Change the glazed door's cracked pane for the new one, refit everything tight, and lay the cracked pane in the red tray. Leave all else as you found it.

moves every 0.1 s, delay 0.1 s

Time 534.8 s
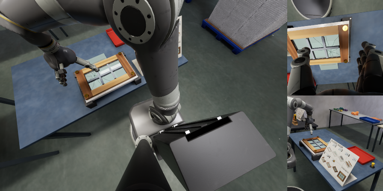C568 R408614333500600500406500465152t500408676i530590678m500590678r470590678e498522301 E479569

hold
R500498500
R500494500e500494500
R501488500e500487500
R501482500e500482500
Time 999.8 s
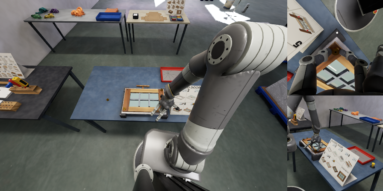C556 R543688343499600500424499435022t500479676i530625657m500524678r470625657e550530302 E511557

R500500499500509500500t500514494i500493506m500472489r500493506
R500500500500530500500i500492506r500492506
R500499500500547500500i500492506r500492506e483499499
R500499500500553499500i500492506r500492506
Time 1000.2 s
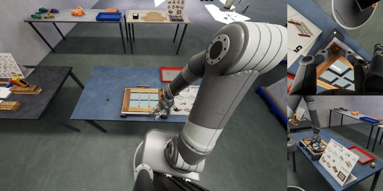C556 R542689342499600500408499461018t500479675i530616664m500521678r470616664e546529302 E511557

R500500500500554499500i500492505r500492505
R501500500500553500500t500515494i500492505m500476490r500492505
R501499500500553500500i500492505r500492505
R500499501500553500500i500492505r500492505
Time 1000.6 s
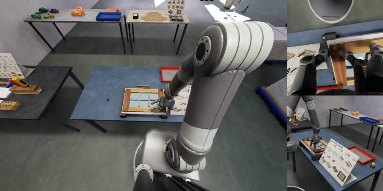C556 R543688342500600500410500543018t500479675i530607670m500520678r470607670e539529302 E511557

R500500501500553500500i500492504r500492505
R500500501500553500500
R500500501500553500500t500509497i500499500m500485495r500499500
R500499501500553500500t500502499i500504498m500497499r500503498
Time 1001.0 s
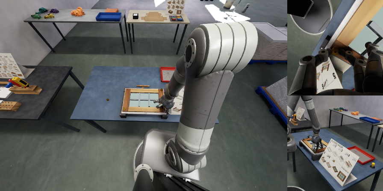C556 R543689342500600500471500596018t500479675i530598675m500520678r470599675e533530302 E511557

R500499501500535500500t500499500m500501500
R500500501500493500500t500498500m500503500r500503498e499500500
R501500501500459500500t500497500m500504500
R501500500500447500500m500504500
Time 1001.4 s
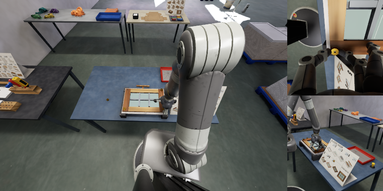C556 R543688343500600500492500600023t500475676i530602673m500522678r470602673e532530302 E511557

R500500500500445500500t500498499
R500500500500446500500
R500500500500447500500t500499500i500511493r500511494
R500500500500447500500t500499500i500516490r500514491
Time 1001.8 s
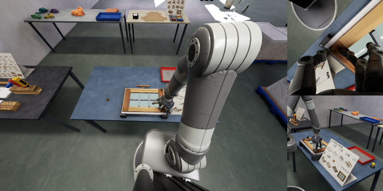C556 R543688343500600500420500560029t500473675i530602673m500525678r470603672e539529302 E511557

R500500500500447501500t500503501i500521485m500495500r500520485
R500500499500447501500r500514489
R501500499500448500500t500504500e511500500
R500500500500448500500t500505500m500499500
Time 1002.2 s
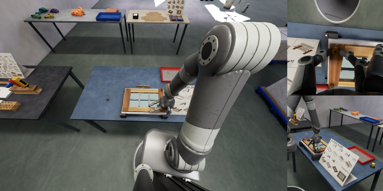C556 R543688342500600500402500481024t500475676i530623658m500523678r470624658e546529302 E511557

R500500500500464500500t500505500m500499500
R501500500500507500500t500502499m500495498
R500500500500542500500t500507497i500497502m500485495r500497503
R500500500500553500500t500512494i500493506m500476490r500493506
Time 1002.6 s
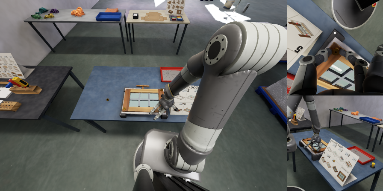C556 R543688342500600500408500461022t500478676i530625657m500523678r470625657e546529302 E511557

R500500500500554500500t500515494i500493506m500474489r500491508
R500499500500553500500t500515494i500492506r500492506
R500499500500553500500i500492506r500492506e482500499
R500499501500553500500i500492506r500492506
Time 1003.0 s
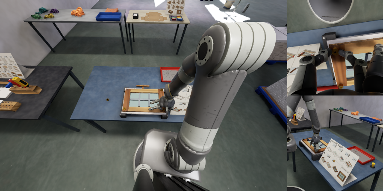C556 R543689342499600500410499543019t500479675i530615665m500521678r470615665e539529302 E511557

R500499501500553500500i500492505r500492505
R501499501500553500500i500492505m500476490r500493505
R500499501500552499500t500509497i500497502m500485495r500498501
R500499501500553499500t500502499i500504498m500497499r500504497
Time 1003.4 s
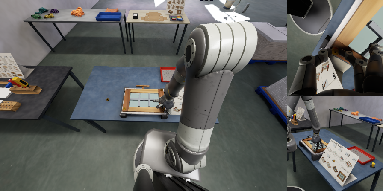C556 R543689342499600500471500596019t500478675i530606671m500520678r470607671e532530302 E511557

R500499501500536500500t500499500i500506496m500501500r500505497
R501500501500493500500t500498500m500503500
R501500500500458500500t500497500m500504500
R500500500500447500500
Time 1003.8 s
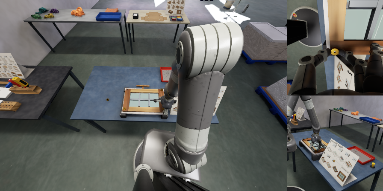C556 R543689343500600500492500600024t500475676i530611668m500522678r470612667e533530302 E511557

R500500500500446500500
R500500500500446500500i500501500r500501499
R500500500500447500500t500499500i500507495m500501500r500506495e513499500
R500500500500447501500i500509493r500509493
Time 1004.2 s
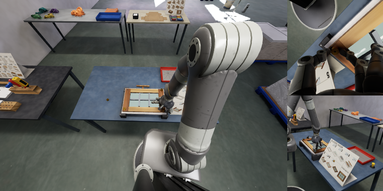C556 R543689343500600500420500560028t500473676i530613666m500525678r470612667e539529302 E511557

R500500500500447500500t500499500i500506495r500510492
R501500500500448500500t500499500i500508493r500507494
R500500499500448500500t500505500m500495500r500504496
R500500500500447500500t500505500e512501500
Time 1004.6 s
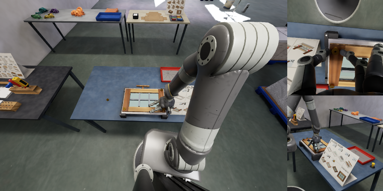C556 R543689343500600500402500481030t500472676i530620661m500525678r470622660e546529302 E511557

R500500500500456500500m500495500
R500500500500477500500t500505500m500501500
Rt500501500m500497499
Rt500506498i500500499m500487496r500502498
